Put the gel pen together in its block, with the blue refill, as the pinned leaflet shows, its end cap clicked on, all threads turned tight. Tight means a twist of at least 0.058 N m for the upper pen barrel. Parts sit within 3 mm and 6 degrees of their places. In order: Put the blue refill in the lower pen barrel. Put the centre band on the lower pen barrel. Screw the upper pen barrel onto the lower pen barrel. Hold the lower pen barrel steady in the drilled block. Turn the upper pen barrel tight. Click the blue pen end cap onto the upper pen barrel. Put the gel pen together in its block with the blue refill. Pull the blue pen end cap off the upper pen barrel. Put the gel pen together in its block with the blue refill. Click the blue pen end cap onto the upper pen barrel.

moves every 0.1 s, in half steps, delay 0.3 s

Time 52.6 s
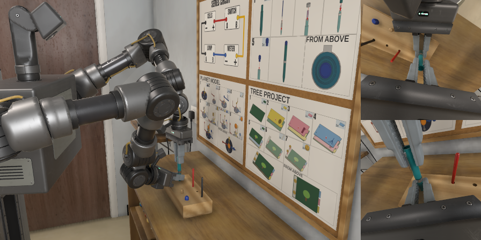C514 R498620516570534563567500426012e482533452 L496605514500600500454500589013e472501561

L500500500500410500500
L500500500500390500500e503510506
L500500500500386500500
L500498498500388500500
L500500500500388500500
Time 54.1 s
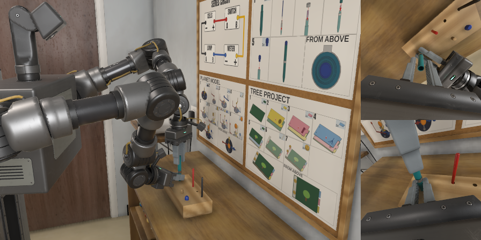C514 R498620516570535563567500426012e483533451 L496605514500600500455500411025e475510566

L500498500500420500500
L498500500502448500500
L500500500502460500500
L500500498500464500500
L500500500500464500500
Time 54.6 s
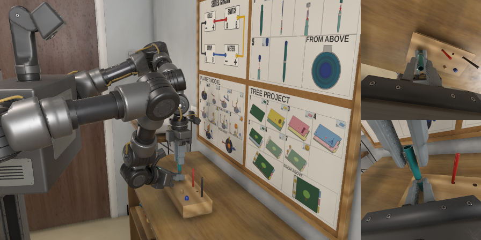C514 R498620516570535563567500426012e483533451 L497605514500600500547500412025e475513567

L498500500500458500500
L500500500500432500500e500500500
L500500500500404500500e497488496
L500498498500392500500
L498500500500388500500e502506502
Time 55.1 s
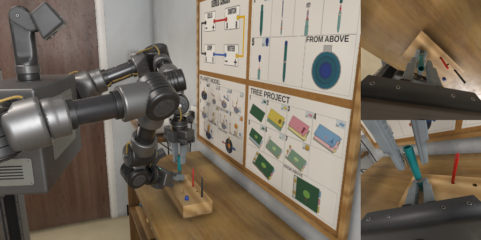C514 R498620516570535563567500426012e483533451 L496605514500600500576500435025e476515567

L500500500500388500500
L500500500500388500500e498492498
L500500500500388500500e497488496
L498498498500388500500
L498500500500388500500
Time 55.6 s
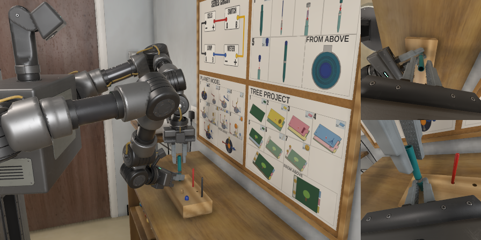C514 R498620516570535563567500426012e482533451 L496605514500600500597500526025e476515567

L500500502500394500475e501508504
L502500500500430500500
L500500498500466500500
L498500498500488500500
hold
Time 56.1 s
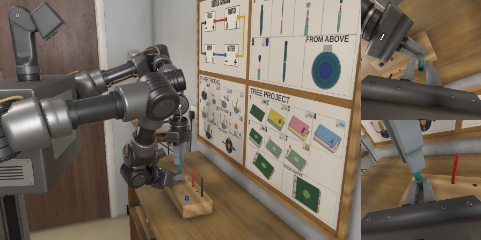C514 R498620516570535563567500426012e483533451 L496605514500600500528500596025e476515568

hold
hold
hold
hold
L500500500
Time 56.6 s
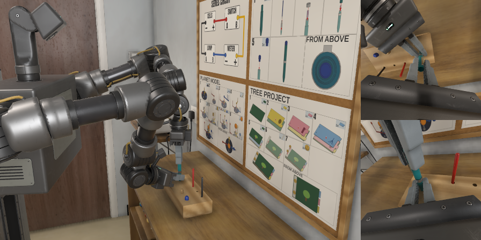C514 R498620516570534563567500426012e483533451 L496605514500600500513500599013e476515568

L500500500500504500500
L500500500500524500500
L500500500500548500500
L500500500500576500500
L500500500500598500500
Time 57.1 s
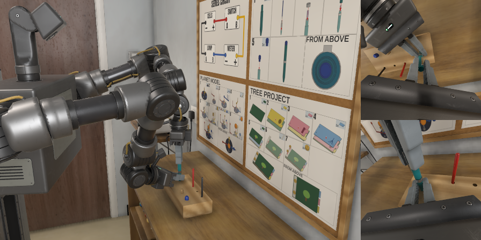C514 R498620516570535563567500426012e483533451 L496605514500600500516500599013e476515568

L500500500500608500500e497484494
L500500498500610500500
L500500498500610500500
L500500498500608500500e495482495
L500500500498608500500
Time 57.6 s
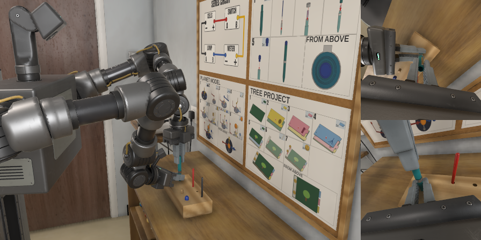C514 R498620516570535563567500426012e483533451 L496605514500600500583500556013e475513567

L498500498500610500500
L498498498500612500500
L498500498500610500500e497486494
L500500500500610500500
L498500500500608500500e495484493
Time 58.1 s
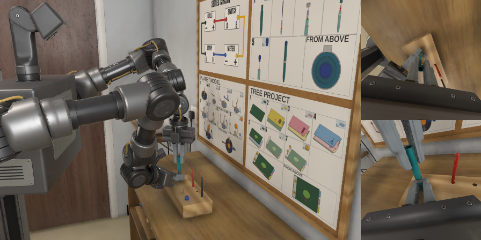C514 R498620516570534563567500426012e483533451 L496605514500600501591500459013e475510565

L498500500500610502500
L498500498500610502500
L498500500500608500500e495484491
L498500500500610500500
L498500500500610500500
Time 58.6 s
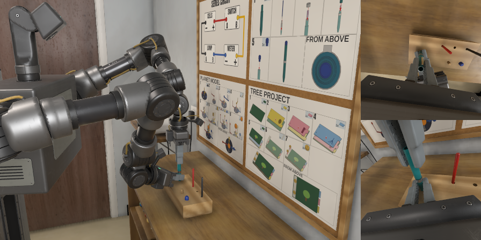C514 R498620516570534563567500426012e482533451 L497605514500600500512500401013e474506563

L498500500500610502500e495486489
L500500500500610502500
L500500500500610500500e500500502
L498500500500608500500
L498500502500610500500
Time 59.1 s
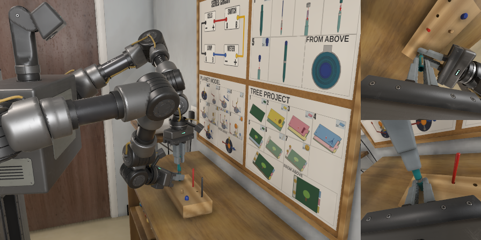C514 R498620516570534563567500426012e482533451 L497606514500600500422500438013e472502561

L500500502500610500500e500502500
L500500500502610500500e503508504
L500500500502610500500
L500500502500608500500
L500500502500610500500
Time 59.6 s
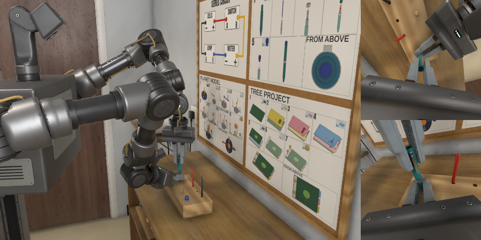C514 R498620516570535563567500426012e483533451 L496606514500600500406500535013e472502561

L500500500500602500512
L500500500502560500500
L500498500500510500500e497492492
L500498500500452500500
L500500500500410500500
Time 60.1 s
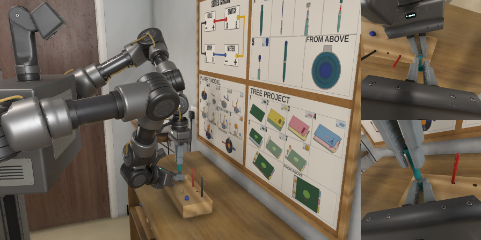C514 R498620516570535563567500426012e483533451 L496606514500600500474500596013e472501560

L500502500500390500500
L500500500500388500500
L500500500500388500500e503512506
L500498500500388500500
L498498498500388500500
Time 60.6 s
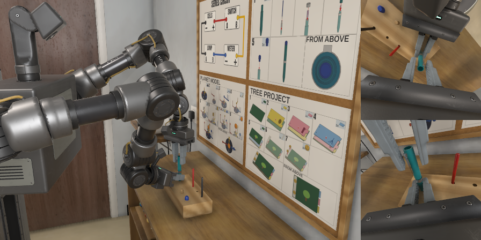C514 R498620516570535563567500426012e483533451 L496606514500600500422500562025e472502561

L500500500500388500500
L500502500500388500500
L500500500500388500500e504510502
L498500500502386500500
L500498498500388500500
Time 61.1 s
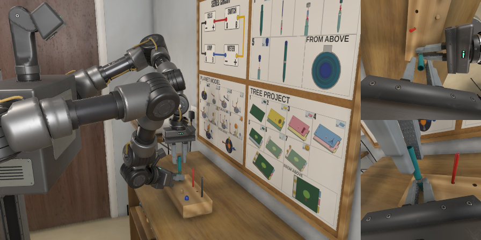C514 R498620516570535563567500426012e483533451 L497605514500600500407500464025e473506564

L500500500500388500500
L500500500500388500500e503512504
L500500500500388500500
L500500500500388500500
L500500500500388500500
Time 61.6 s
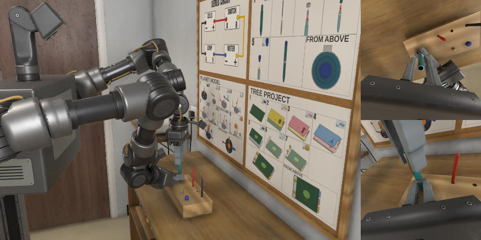C514 R498620516570535563567500426012e483533451 L496606514500600500485500401025e475510566

L500500500500390500500e502506500
L500500500500388500500
L498500498500388500500
L498500498500388500500e500496496
L500500500500388500500
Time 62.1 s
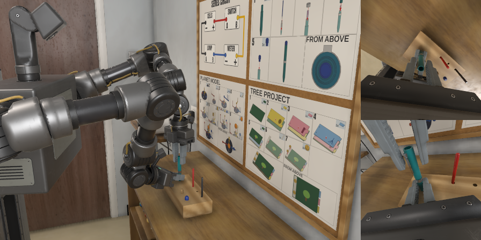C514 R498620516570535563567500426012e483533451 L497606514500600500578500437025e475513567

L500498500500388500500e500500498
L500500500500388502500
L500500500500388500500e500498498
L500500500500388500500e497488496
L500498500500388500500
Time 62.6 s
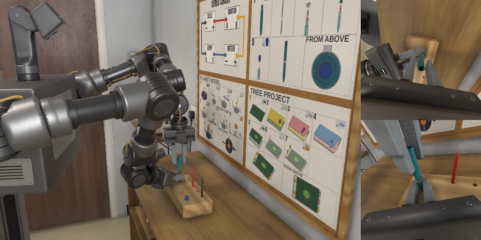C514 R498620516570535563567500426012e482533451 L496605514501600500593499536025e476514567

L498500500500396500475
L500500500500430500500
L500500500500466500500e500498500
hold
L500500500500498500500
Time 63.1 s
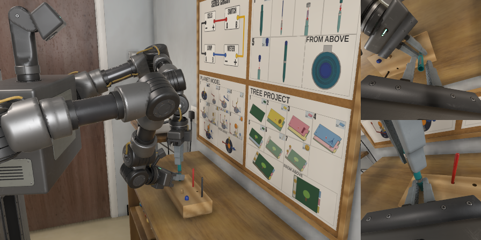C514 R498620516570535563567500426012e483533451 L496606514500600500522500598018e476515567

L500500500
hold
hold
hold
L500500498500524500500
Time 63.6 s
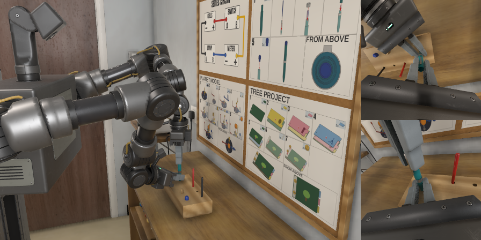C514 R498620516570535563567500426012e483533451 L496606514500600500513500599013e476515567

L500500500500550500500
L500500500500578500500
L500500500500598500500e497486496
L500500498500608500500
L498498498500610500500
L498500498500608500500e497484496
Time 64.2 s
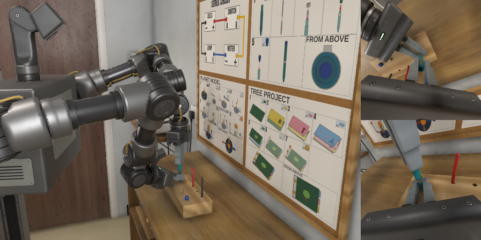C514 R498620516570535563567500426012e483533451 L496606514500600500545500589013e476514567

L500500500500610500500
L500500500500610500500
L500500498500608500500e495486493
L500500498500608500500
L498500498500608500500
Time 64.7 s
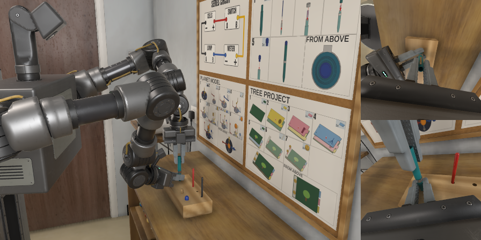C514 R498620516570534563567500426012e482533452 L496606514500600500600500508013e475510565

L498500500500610500500e495482491
L498500500500610500500
L498500500500608500500
L498500500500608502500
L498500500500610502500e495484489
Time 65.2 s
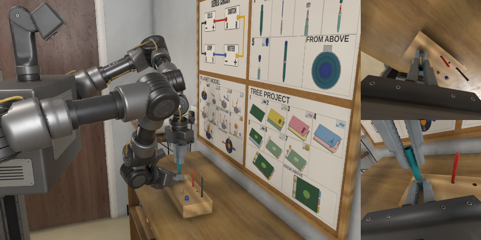C514 R498620516570534563567500426012e482533451 L497606514500600500559500419013e474506563

L498500500500612500500
L498500500500610500500
L498500500500610500500e500502500
L500500500500610500500
L500500502500608500500
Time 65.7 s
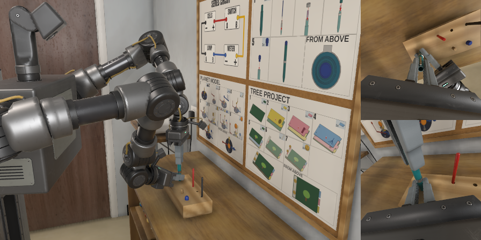C514 R498620516570534563567500426012e482533451 L497606514500600500462500407013e473503561

L500500502500610500500
L498500500502610500500e503506504
L498500500502610500500
L500500502500608500500
L500500502500610500500e498496500
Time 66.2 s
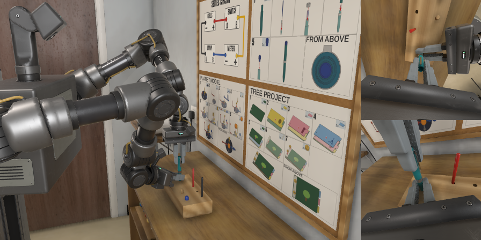C514 R498620516570535563567500426012e483533451 L497606514500600500401500484013e472501560

L500500500500610500500e502506502
L500500500502610500500
L500500500500600500512
L500498500500560500500
L500498500500510500500
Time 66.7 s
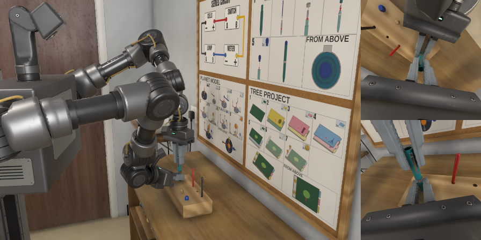C514 R498620516570535563567500426012e483533451 L496606514500600500435500576013e472502561

L500500500500454500500
L500500500500414500500
L500500500500396500500
L500500500500392500500e503510504
L500500500500394500500
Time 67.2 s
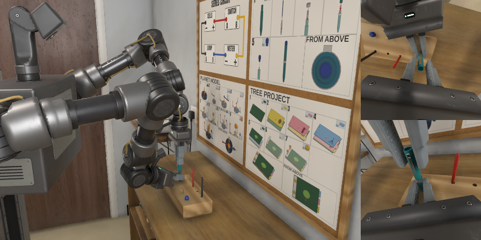C514 R498620516570534563567500426012e483533451 L496606514500600500462500593025e472502561

L498500498500394500500
L498500498500392500500
L500500500500398500500
L500500502500424500500
L500500500500450500500e500500500
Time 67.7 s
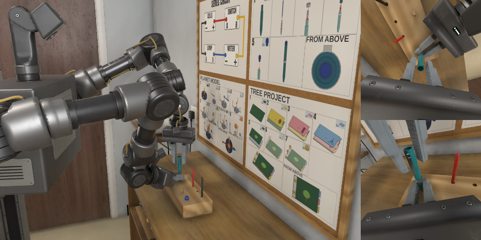C514 R498620516570535563567500426012e483533451 L496606514500600500402500520025e473506563

L500500500500462500500
L500498498500464500500
L500500500500466500500
L500500500500460500500
L498500500500436500500
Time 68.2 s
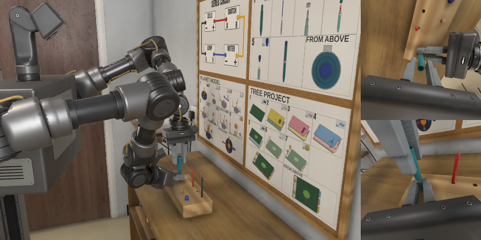C514 R498620516570535563567500426012e483533451 L496606514500600500410500456025e474508564

L498500500500410500500
L500500500500396500500
L502500500500392500500e502506502
L500500500500392500500
L498500498500394500500
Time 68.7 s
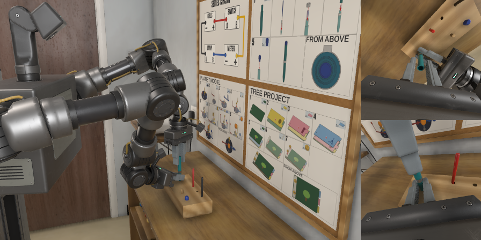C514 R498620516570535563567500426012e483533451 L496606514500600500446500416025e475511566

L498500500500394500500
L500500500500392500500
L500500500500392500500e504512500
L500500500500398500475e497486494
L500498500500432500500
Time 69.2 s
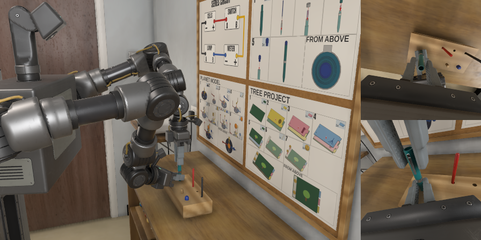C514 R498620516570535563567500426012e483533451 L496606514500600500541500409025e475514567

L500498498500468500500
L500500498500488500500
hold
hold
L498500500
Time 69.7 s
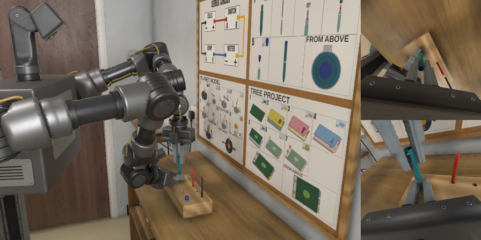C514 R498620516570534563567500426012e483533451 L496606514501600500591499459013e475513567

hold
hold
hold
L500500500500524502500
L500500500500550500500
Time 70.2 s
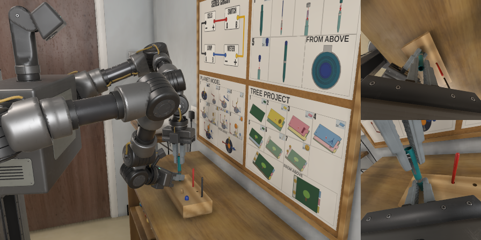C514 R498620516570534563567500426012e483533451 L496606514501600500592499461013e475513567

L500500500500576500500e497486494
L498500500500592500500
L498500500500600500500
L498500500500602500500
L500500500500602500500e497486492
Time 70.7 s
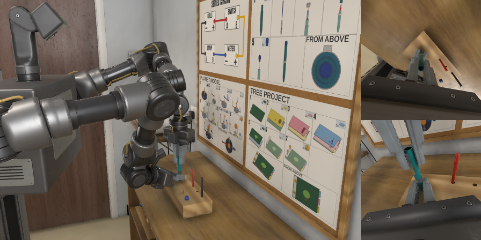C514 R498620516570535563567500426012e483533451 L497606514500600500573500432013e475512566

L500500500500602500500
L500500500500604500500
L498500500500604500500e495486489
L498500500500602500500
L500500500500602500500
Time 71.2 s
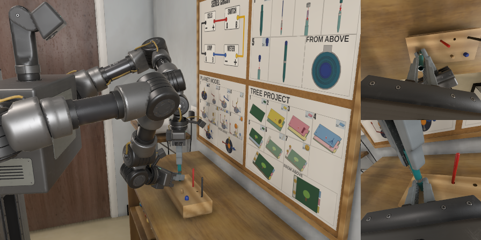C514 R498620516570534563567500426012e482533451 L497606514500600500488500401013e474509565

L500500500500604500500
L500500500500598500500e497486490
L498500500500576500500
L498500500500548500500
L498500500500536500500
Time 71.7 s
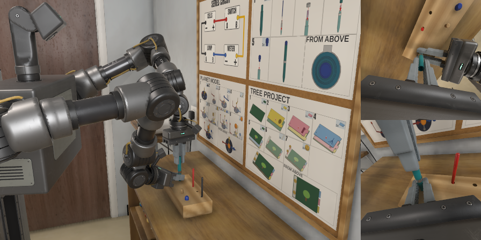C514 R498620516570535563567500426012e483533451 L497606514500600500412500452013e473505563

L500500500500534500500
L500500500500534500500
R500500500 L500500500500536500500
L500500500500546500500
L500500500500554500500e495486489
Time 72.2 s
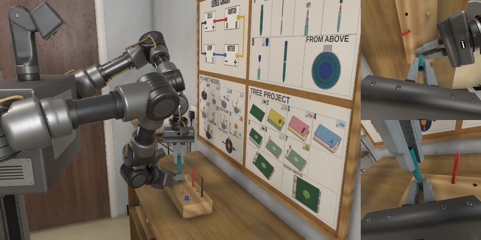C514 R498620516570534563567500426012e483533451 L496606514500600500400500501013e473503562

L500500500500544500500
L498500500500530500500
L498500500500520500500e502506502
L500500500500496500500e500500500
hold
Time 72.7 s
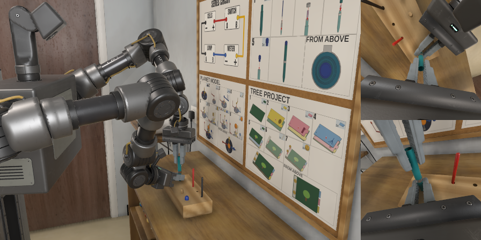C514 R498620516570535563567500426012e483534451 L497606514500600500409500541013e472501560

hold
hold
hold
hold
Re513512477
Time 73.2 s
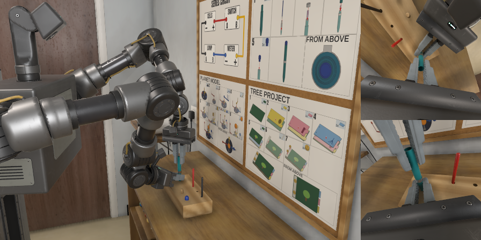C514 R498620516570534563567500426012e482533452 L496606514500600500410500543013e472501560

Re523524461
Re523530459
Re521530460
Re519532464
Re514534466
R500500500e512538467
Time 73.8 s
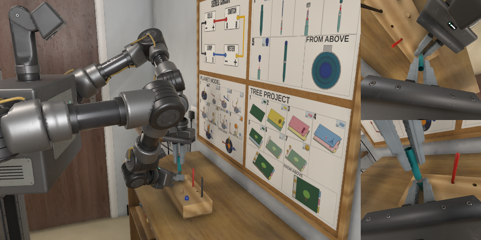C514 R498620516570535563567500426012e486538445 L497606514500600500410500543013e472501560

Re510544465
Re510548465
Re507554463
Re505562460
Re501566462
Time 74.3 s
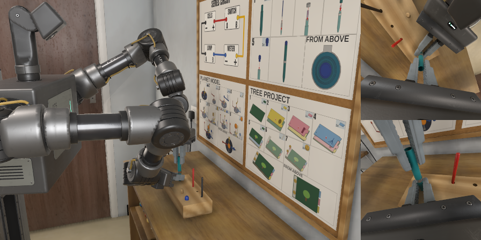C514 R498620516570535563567500426012e490548435 L497606514500600500410500543013e472501560

Re497570461
Re491576459
Re485584458
Re479586459
Re470590462
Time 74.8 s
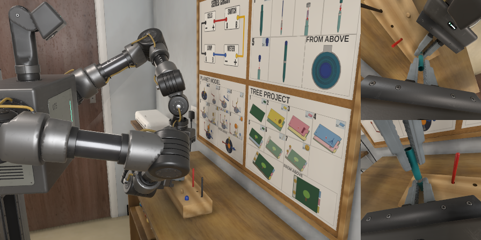C514 R498620516570535563567500426012e491564425 L497606514500600500410500543013e472501560

Re462592465
Re456594468
R500500500500500500518e456580478 L500500500500498500512
Re473544491 L500500500500494500500
R498500500 L500500500500478500500
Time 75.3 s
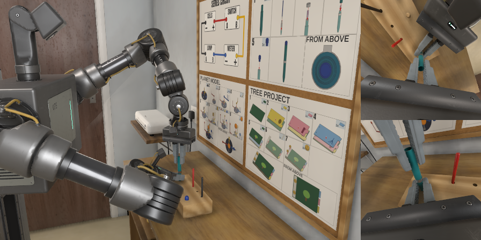C514 R498620516570535563567500426012e484588414 L497606514500600500410500543013e472501560

L500500500500444500500
R493496495 L500500500500414500500
R484488486 L500498500500402500500
R473478472 L500498502500404500500e501508508
R463468455e498502514 L500500500500408500500
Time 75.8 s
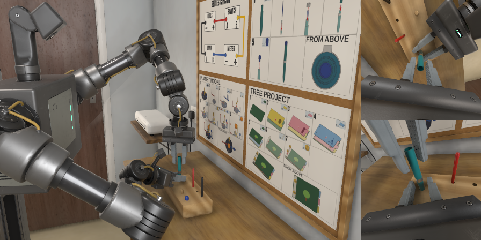C514 R498620516570535563567500426030e479598410 L497606514500600500401500516025e472502561

R465464439e485522506 L498496500500416500500
R486470418496500503500e496508467 L498484500500440500500
R510472402493500505500e513478427 L500470498500462500500
R519470396493502505500e521462408 L500460496500468500500
R519470398495502505500e513454397 L501460492500468500500
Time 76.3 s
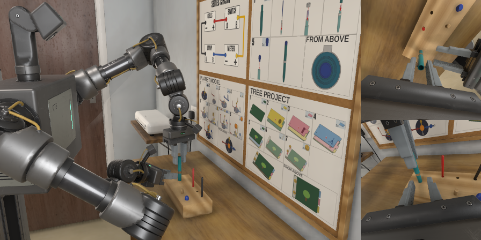C514 R490613504569535564568500426030e478598411 L496605514500600499422500438025e473505563

R514472417495502505500e534404405 L502472484499474496500
R512478433e556334434 L503490476497480492500
R514482439496500503500e555294462 L505498472495482489500
R515480431495500505500e536284472 L508502469495482489500
R516478421495502505500e502308448 L507504461496480487500
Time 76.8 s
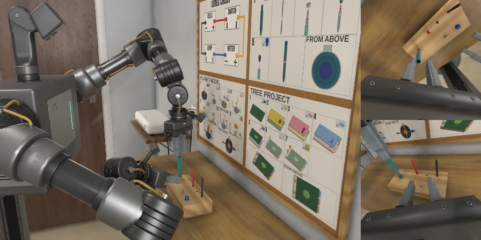C514 R494605480567542561567500426030e484585388 L497597512502600499442500419025e471501563

R512478417495500507500e466342413 L506506454494478485500
R511480409493500507500e447376395 L508508449494474483500
R513478411493500507500e436400401 L511506443494472481500
R510486433495500507500e445432427 L511508443493472479500
R507490459e463458457 L511508447493472479500
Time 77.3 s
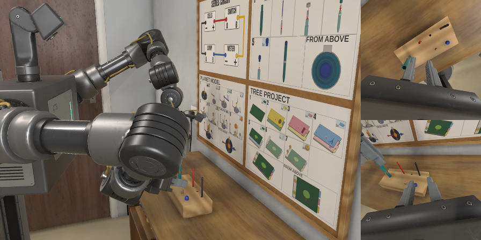C514 R499599461566546560567500426030e488539372 L499598502515599496459502409025e473502558

R504496480e484476482 L510510453492472481500
R503500494498500502500e494488497 L509514457492472481500
L509520457494474481500
L509530457497476479500
L509544463499476478500
